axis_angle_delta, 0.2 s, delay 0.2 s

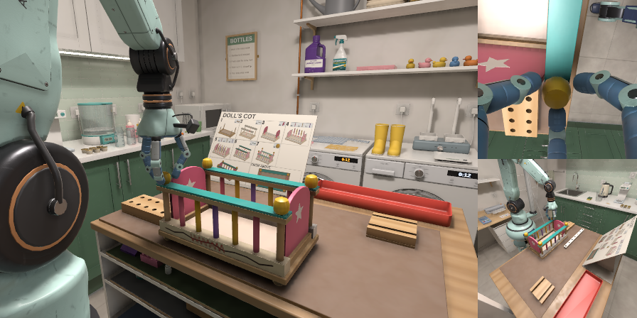R 312 141 171, 1 0 -100, -91 42 -1, 34, tips 0 -25 146, 21 13 146, -22 12 147. Base. Camera -90 -329 354, 81 54 -24, 55 -84 -1

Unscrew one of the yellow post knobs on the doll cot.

position: 0.0 0.0 0.0; rotation: 0.01 0.01 -1.00 51.9; gripper: 3.6; thumb: 0.0 -0.1 0.0; index: 0.2 0.0 0.0; middle: -0.1 0.1 0.0
